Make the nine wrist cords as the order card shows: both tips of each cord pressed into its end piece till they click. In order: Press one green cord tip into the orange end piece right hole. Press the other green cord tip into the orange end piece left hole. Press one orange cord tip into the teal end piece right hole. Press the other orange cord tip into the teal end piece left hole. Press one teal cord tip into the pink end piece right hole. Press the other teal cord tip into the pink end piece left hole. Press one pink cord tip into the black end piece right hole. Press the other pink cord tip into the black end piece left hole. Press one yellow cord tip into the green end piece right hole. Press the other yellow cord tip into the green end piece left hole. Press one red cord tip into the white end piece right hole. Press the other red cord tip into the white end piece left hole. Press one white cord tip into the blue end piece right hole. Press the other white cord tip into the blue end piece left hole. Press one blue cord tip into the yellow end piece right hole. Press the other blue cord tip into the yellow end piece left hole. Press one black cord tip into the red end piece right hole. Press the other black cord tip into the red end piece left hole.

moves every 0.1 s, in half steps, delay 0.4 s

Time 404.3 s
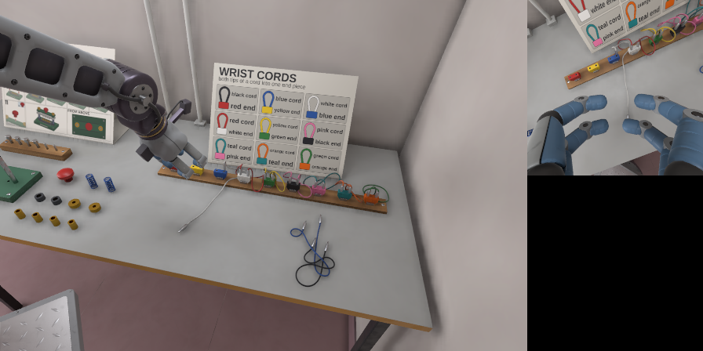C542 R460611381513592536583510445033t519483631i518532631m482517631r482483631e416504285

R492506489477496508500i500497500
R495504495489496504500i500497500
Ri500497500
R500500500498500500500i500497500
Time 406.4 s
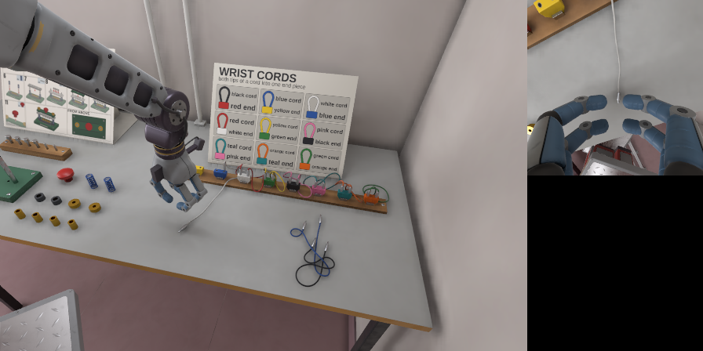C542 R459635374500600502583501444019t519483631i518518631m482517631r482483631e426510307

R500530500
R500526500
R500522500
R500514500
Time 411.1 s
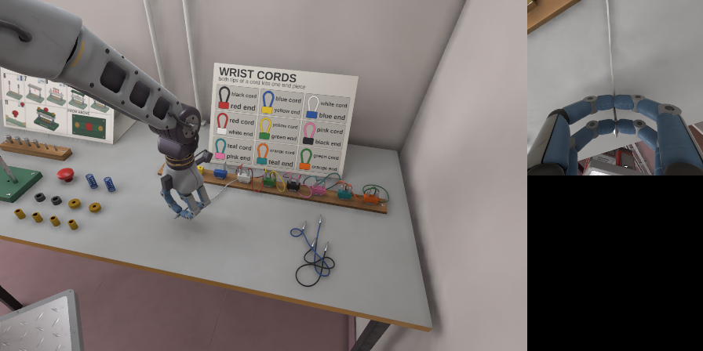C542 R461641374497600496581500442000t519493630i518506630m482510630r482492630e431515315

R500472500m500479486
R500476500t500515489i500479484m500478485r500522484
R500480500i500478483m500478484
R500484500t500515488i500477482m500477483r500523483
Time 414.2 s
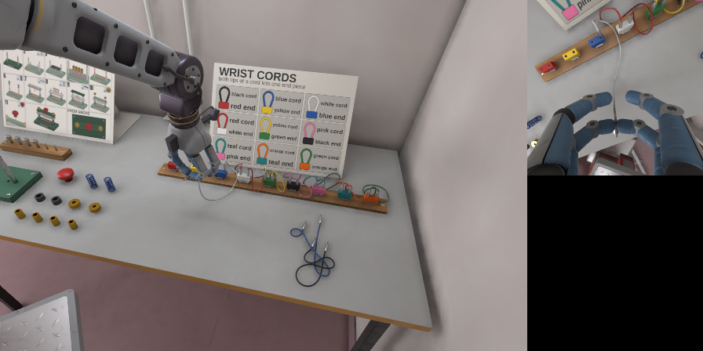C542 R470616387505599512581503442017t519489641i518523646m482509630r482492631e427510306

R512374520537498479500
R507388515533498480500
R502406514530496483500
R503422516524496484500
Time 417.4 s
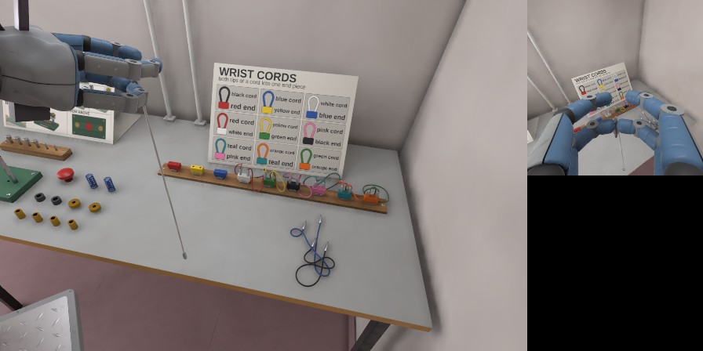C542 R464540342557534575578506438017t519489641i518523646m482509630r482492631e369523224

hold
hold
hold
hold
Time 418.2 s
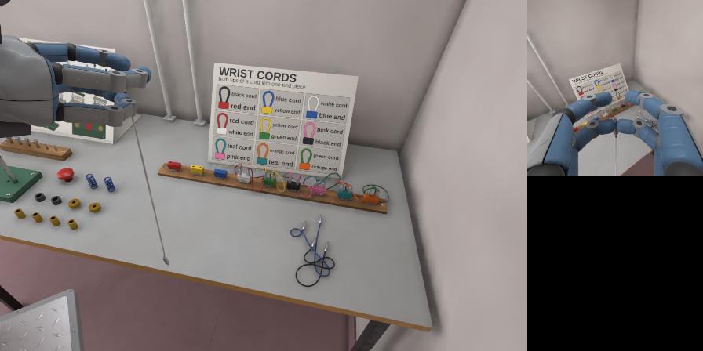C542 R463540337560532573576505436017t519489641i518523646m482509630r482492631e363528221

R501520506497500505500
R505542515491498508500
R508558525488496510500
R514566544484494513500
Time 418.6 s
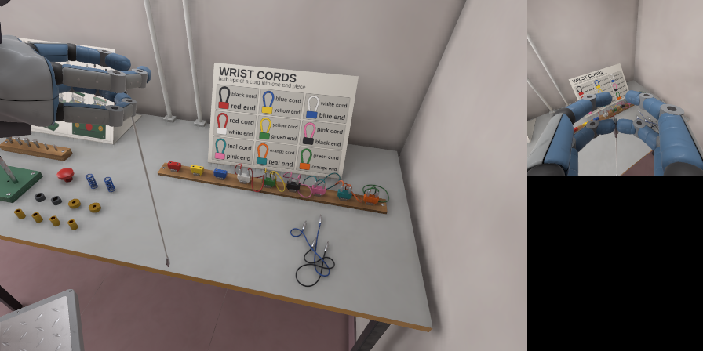C542 R463540337560532573576505436017t519489641i518523646m482509630r482492631e363528221

R518562560482492515500
R523554577482492515500
R525544585486490513500
R528536591491492508500
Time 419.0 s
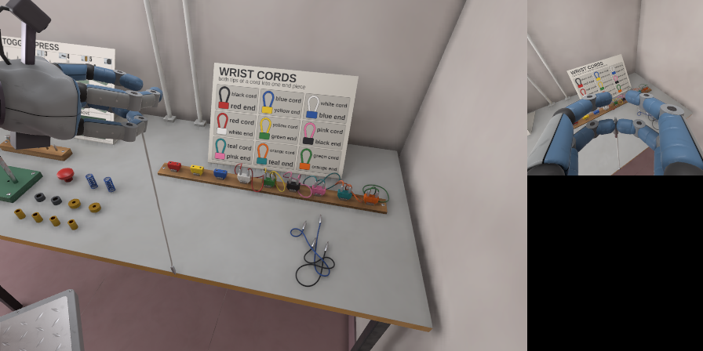C542 R464549340556541572577506437017t519489641i518523646m482509630r482492631e366525223

R528530593499494504500
R526526593509498505500
R526524593518502501500
R526526593529502489500
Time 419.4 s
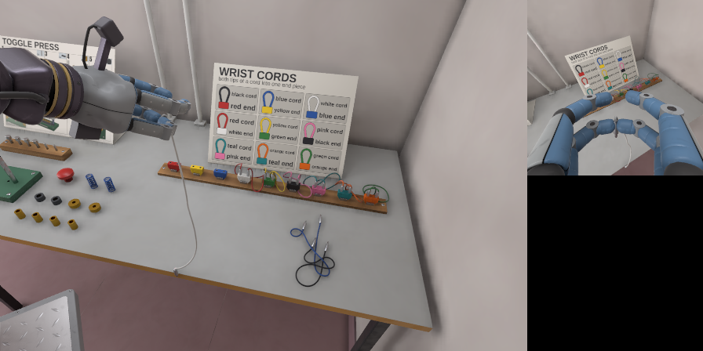C542 R469560356547554570580506441017t519489641i518523646m482509630r482492631e381513235

R524528595534502476500
R524528593536506476500
R524526591533510482500
R524524593532510484500
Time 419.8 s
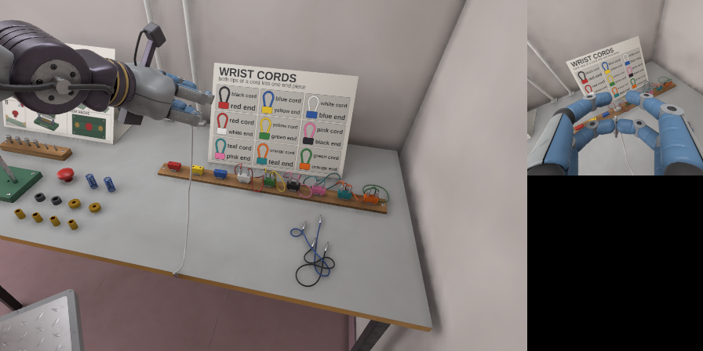C542 R475565375546549574581511442017t519489641i518523646m482509630r482492631e395506252

R526524595531510482500
R526528595531510478500
R526530593532512476500
R525540587530514477500
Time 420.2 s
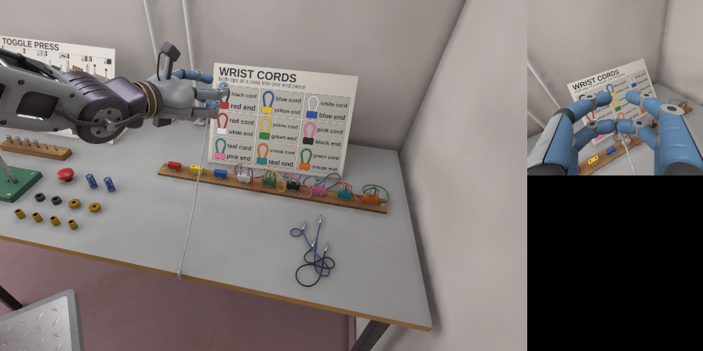C542 R480570394555524580580513441017t519489641i518523646m482509630r482492630e408503271

R521554574528516475500
R512576545520514476500
R505594517511514480500
R500600502502510487500
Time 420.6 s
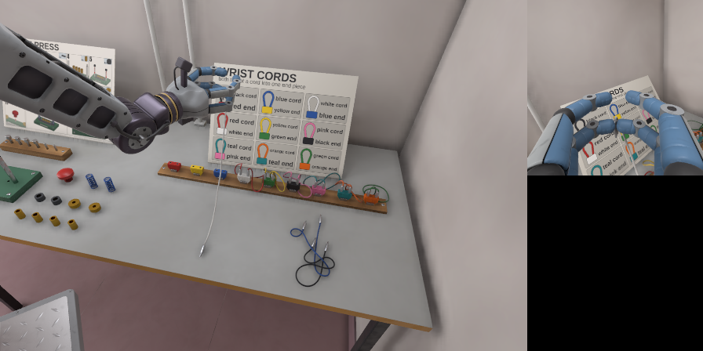C542 R485575413563499578577515438017t519489641i518523646m482509630r482492630e420507299

R500602500495506495500
R502600498488504500500
R500600498484502503500
R495598495483500505500
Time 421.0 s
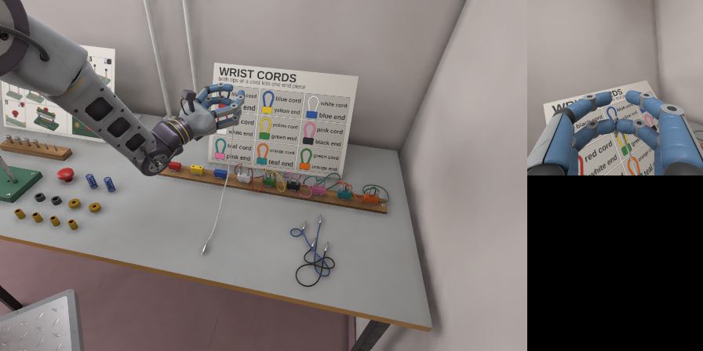C542 R488590421569481570573512432017t519489641i518523646m482509630r482492630e428521327

R488596492483498507500
R475578484483496507500
R466558479485496505500
R468534481489496504500
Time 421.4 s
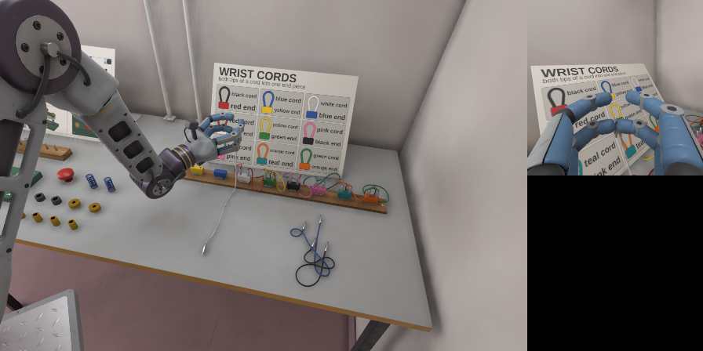C542 R487611421570487570571506430017t519489641i518523646m482509630r482492630e432531340

R480522487
R493510493496498501500
hold
hold
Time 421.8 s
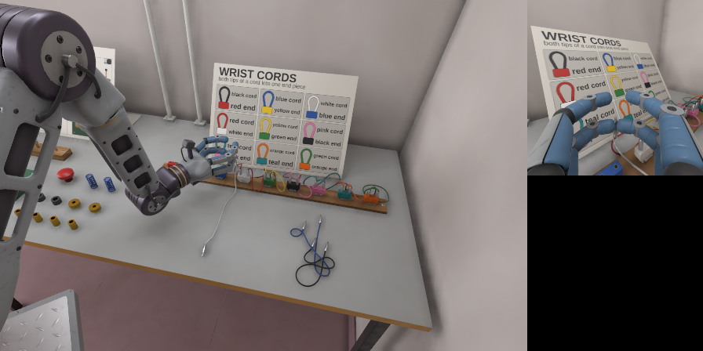C542 R482626418569497573573501431017t519489641i518523646m482509630r482492631e432537346

hold
R500500500
hold
hold
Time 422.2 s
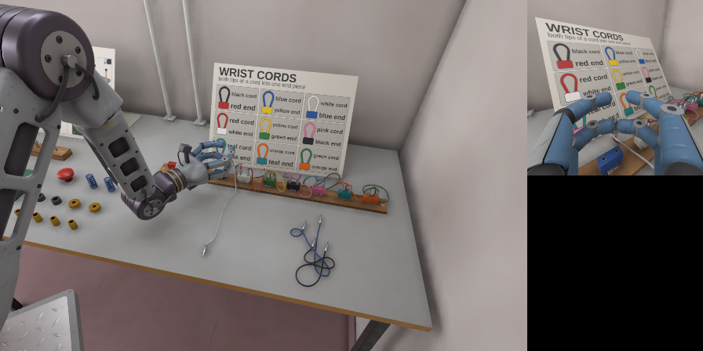C542 R481628417568500574574500432017t519489641i518523646m482509630r482492631e431537346

R498512498500500502500
R497524496
R499528496
R500522498
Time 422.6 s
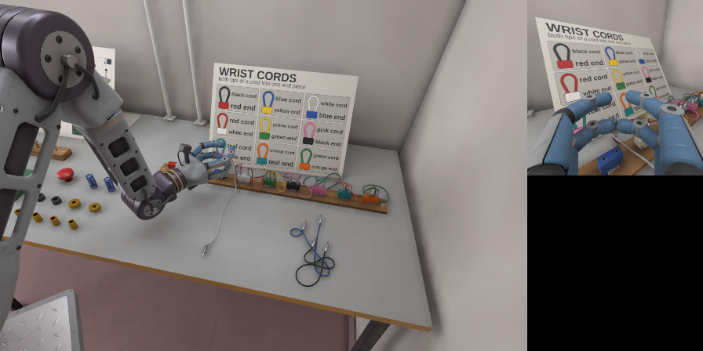C542 R481628417568500574574500432017t519489641i518523646m482509630r482492631e431537346

R500518500
R500518500
R500514500
R500514500
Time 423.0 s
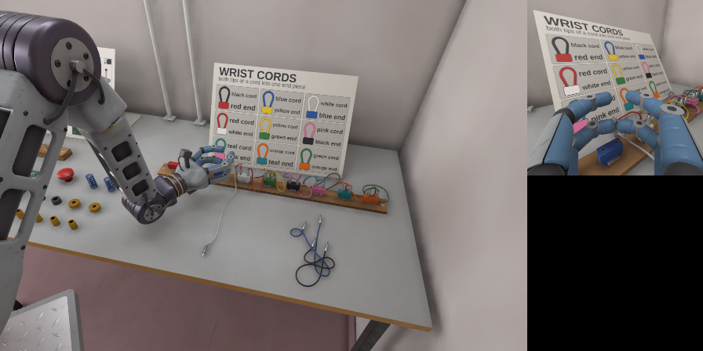C542 R480632416568500574574500432017t519489641i518523646m482509630r482492631e432540349

R500512500
hold
hold
hold
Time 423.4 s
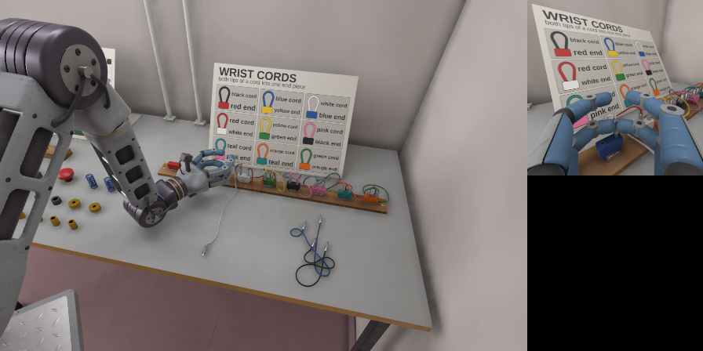C542 R480635416568500574574500432017t519489641i518523646m482509630r482492631e433543351

R500514500
R500520500
R500522500
R500518500
R500516500
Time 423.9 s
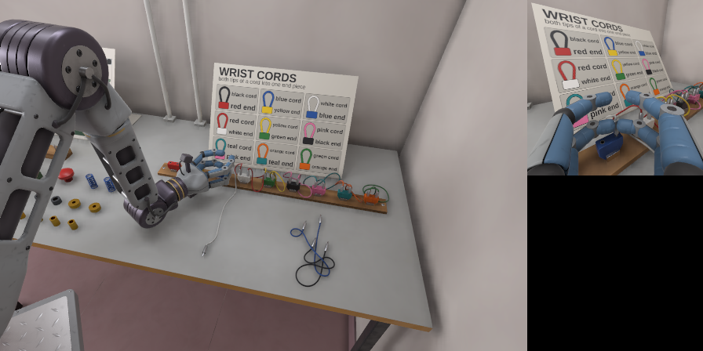C542 R480635416568500574574500432017t519489641i518523646m482509630r482492631e433543351

hold
hold
R500508500i500501501m500484491r500516490
R500502500i500501500m500499500r500501500
R500500500t500499500m500500501r500500501
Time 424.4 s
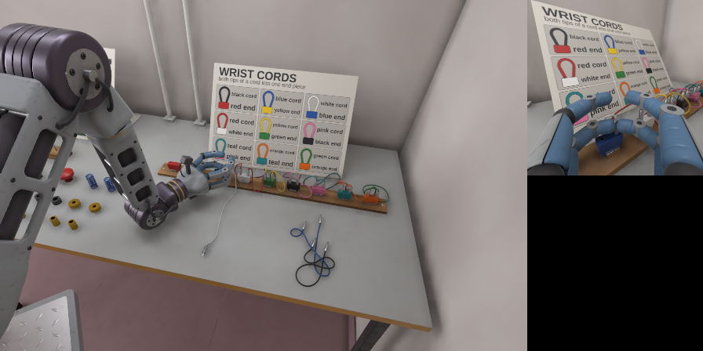C542 R480637416568500574574500432017t519489641i518523646m482509630r482492631e433544352

Rm500501500r500499500
Rt500498500i500501501
R500500500t500498499i500503501m500501499r500498499
Rt500495498i500507501m500506499r500494499
R495498495t500496494i500516501m500508499r500490499
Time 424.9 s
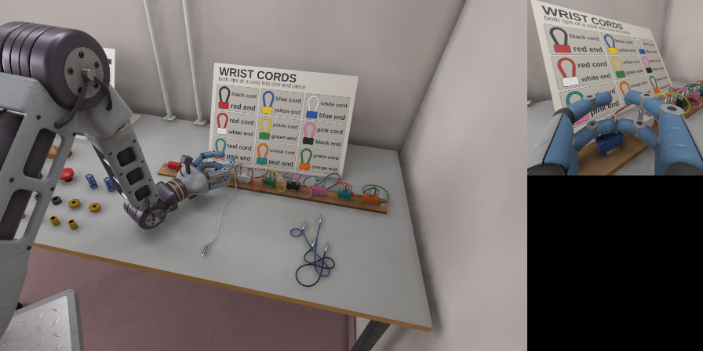C542 R480637416568501574574500432018t519489641i518523646m482510631r482492631e433544352

R487496486t500496493i500518501m500506500r500492500
R480492479t500497494i500516500r500496501
R478488477t500498496
R480484475498500500500t500500497
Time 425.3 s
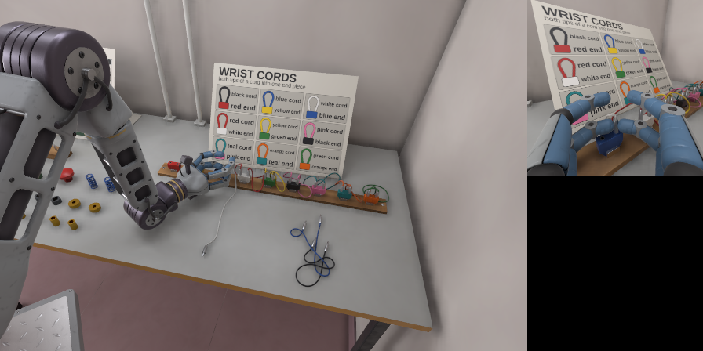C542 R480636416568500574574500432024t519486640i518526647m482512630r482489630e433544352

R480472469493498505500
R483460462488496512500i500500499
R491446459483494519500i500499500
R501444461478492526500i500498499
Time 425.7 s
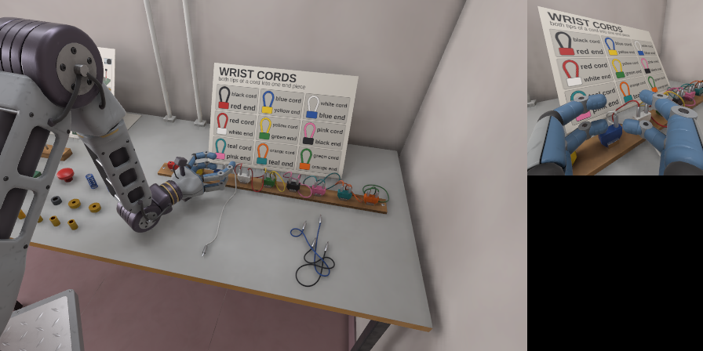C542 R477635412568500574574500432046t519482633i518544647m482517630r482482631e431542351

R507440460477492530500i500498498
R509444460474492529500i500497497
R508454452472492527500i500497496
R507464444470492525500i500497496
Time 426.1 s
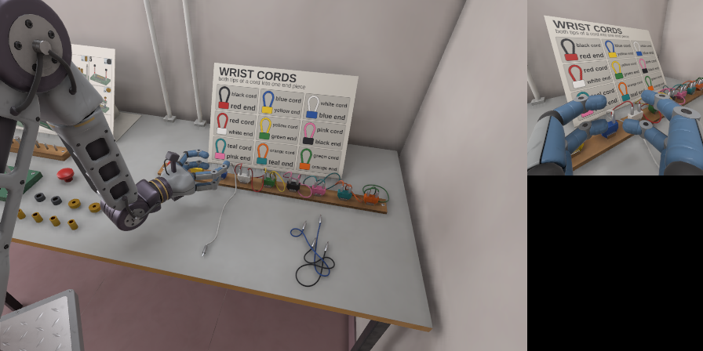C542 R474628405565511575575501434046t519482631i518545646m482517630r482482631e428529339

R504478438468492526500i500498496
R501488437466492524500i500498496
R501498435459488521500i500498496
R499504435457486520500i500498496
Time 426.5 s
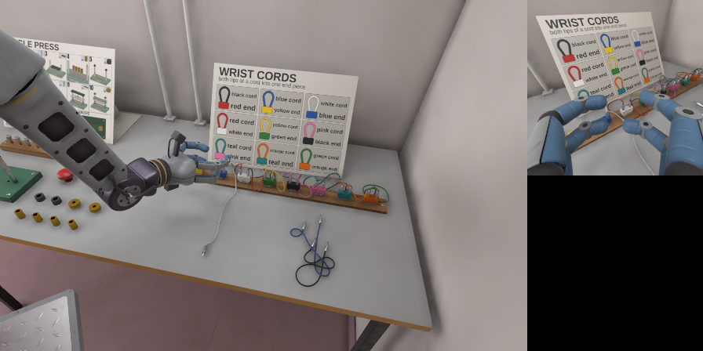C542 R475618397557535574578505438043t519483631i518541644m482517630r482482631e424511310

R499510435458492526500i500498496
R499512437459500531500i500497497
R500512439454496530500i500497497
R500516439450488527500i500497496
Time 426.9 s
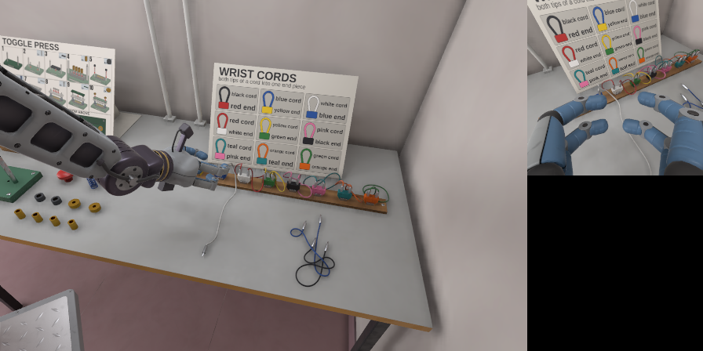C542 R475615384544560566582503442039t519483631i518538639m482517630r482482631e419505289

R500516439446484528500i500497496
R500518441444486530500i500498497
R499518449446488530500i500498499
R499516458452490527500i500498499
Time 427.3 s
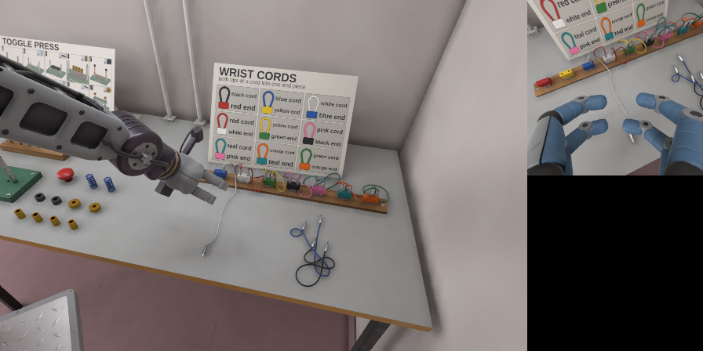C542 R474618371528584546584502445036t519483631i518535635m482517630r482482631e416504283

R499512470463492519500i500497500
R499508480476496512500i500497500
Ri500497500
R500502498496500503500i500497500
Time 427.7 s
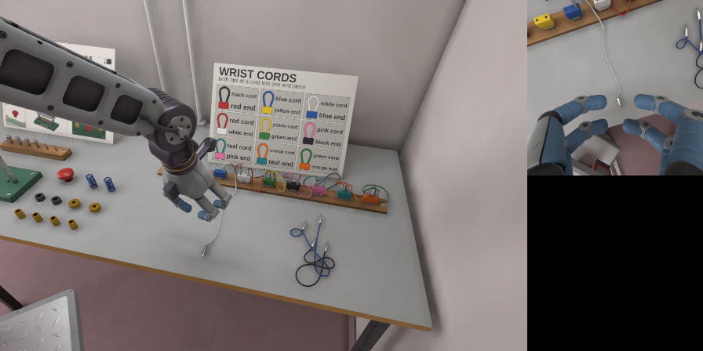C542 R474622358508599514589500454033t519483631i518532631m482517630r482482631e422505288

Ri500497500
Ri500496500
hold
Ri500497500
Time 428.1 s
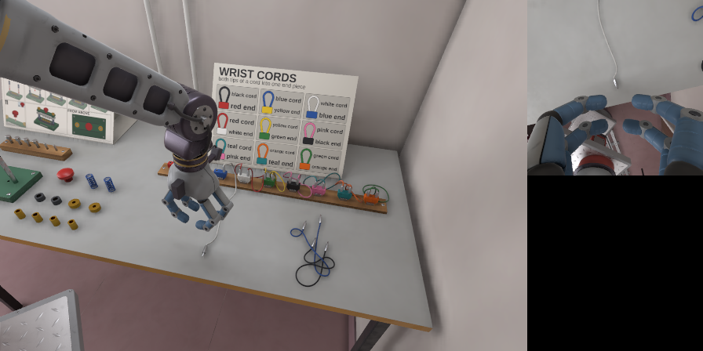C542 R473623353498600496590500457030t519483631i518529631m482517630r482482631e427507294

Ri500497500
Ri500497500
Ri500497500
R502508502i500497500
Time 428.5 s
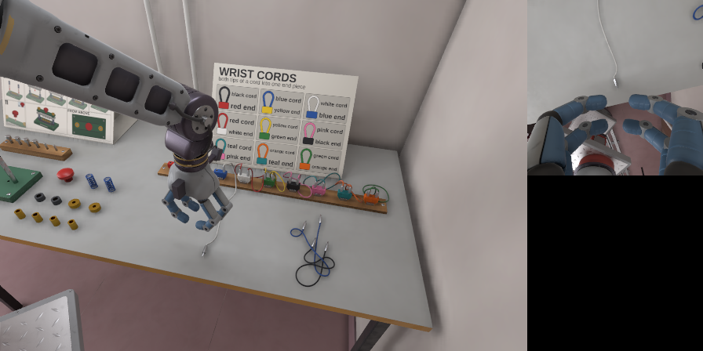C542 R473623353497600496590501457026t519483631i518525631m482517630r482482631e427507294

R503520506504498497500i500497500
R506544511505498495500i500497500
R507572519507496493500
R512594522503496495500i500498500
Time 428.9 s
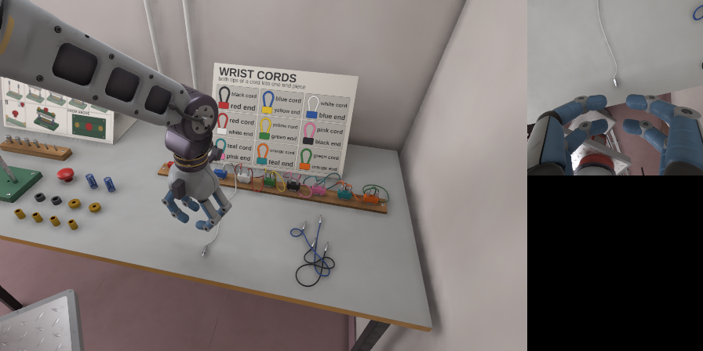C542 R473624353497600496590500457022t519483631i518521630m482517630r482482631e427507294

R510600521498496500500
R509588517495498505500
R504562510495498505500
R500540502496500503500
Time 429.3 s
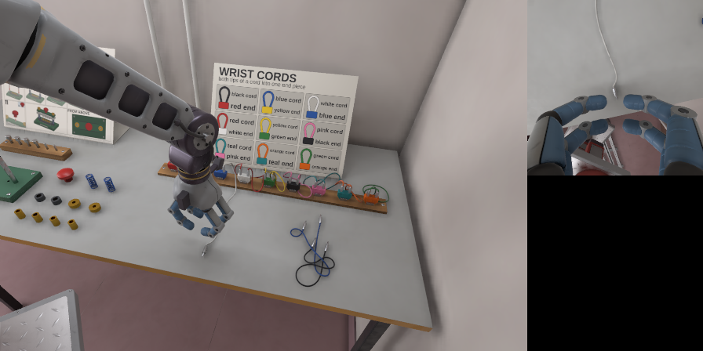C542 R475634356501600499591499459019t519483631i518518630m482517630r482482631e430509299

R500530500
R500526500
R500522500
R500516500
